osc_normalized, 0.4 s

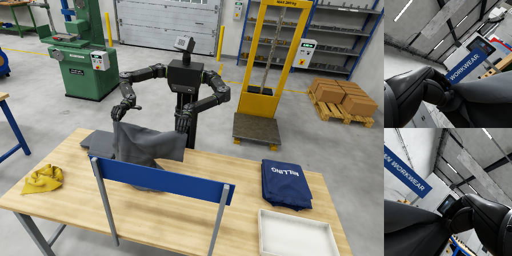R 777 -234 442, 82 -1 -58, 58 -1 82, 0, tips 14 37 102, 18 49 105, 4 48 105, -11 43 103, -23 44 92. L 778 122 436, 81 -1 -58, -58 1 -81, 1, tips 15 -37 102, 19 -51 105, 3 -50 105, -10 -45 102, -23 -46 92. Base. Camera 1709 324 1155, -80 -11 -58, -19 98 7

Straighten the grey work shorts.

[-0.006, -0.002, 0.003, 0.000, 0.000, 0.000, 1.00, 0.000, 0.000, 0.000, 0.000, 0.000, 0.000, 0.000, 0.000, 0.000, 0.000, 0.000, 0.000, 0.000, 0.000, 0.000, -0.006, -0.002, 0.000, 0.000, 0.000, 0.000, 1.00, 0.000, 0.000, 0.000, 0.000, 0.000, 0.000, 0.000, 0.000, 0.000, 0.000, 0.000, 0.000, 0.000, 0.000, 0.000, 0.000, 0.000, 0.000]
